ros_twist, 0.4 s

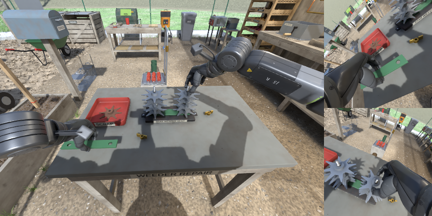R 604 -139 156, 0 34 -94, 100 1 0, 27, tips 14 18 124, 15 76 126, 7 44 74, -10 40 65, -22 40 58. L 412 239 63, 0 0 -100, -100 0 0, 25, tips 15 -26 125, 24 -65 126, 6 -66 125, -10 -43 56, -22 -42 51. Base. Head -3 34. Camera 151 -4 453, 75 -4 -67, -5 -100 1

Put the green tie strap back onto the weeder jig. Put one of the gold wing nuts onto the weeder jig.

right_twist: {linear: {x: -0.002, y: -0.056, z: 0.106}, angular: {x: -0.13, y: -0.01, z: 0.11}}
right_gripper: {position: 0.028}
right_thumb: {thumb_x: 0.000, thumb_y: 0.000, thumb_z: 0.000}
right_index: {index_x: 0.000, index_y: 0.000, index_z: 0.000}
right_middle: {middle_x: 0.000, middle_y: 0.000, middle_z: 0.000}
right_ring: {ring_x: 0.000, ring_y: 0.000, ring_z: 0.000}
right_little: {little_x: 0.002, little_y: -0.002, little_z: 0.001}
left_twist: {linear: {x: 0.000, y: 0.001, z: 0.000}, angular: {x: 0.00, y: 0.00, z: 0.00}}
left_gripper: {position: 0.010}
left_thumb: {thumb_x: 0.000, thumb_y: 0.000, thumb_z: 0.000}
left_index: {index_x: 0.000, index_y: 0.000, index_z: 0.000}
left_middle: {middle_x: 0.000, middle_y: 0.000, middle_z: 0.000}
left_ring: {ring_x: 0.000, ring_y: 0.000, ring_z: 0.000}
left_little: {little_x: 0.000, little_y: 0.000, little_z: 0.000}
cmd_vel: {linear: {x: 0.000, y: 0.000}, angular: {z: 0.000}}
head: {pan: 0.00, tilt: 0.00}
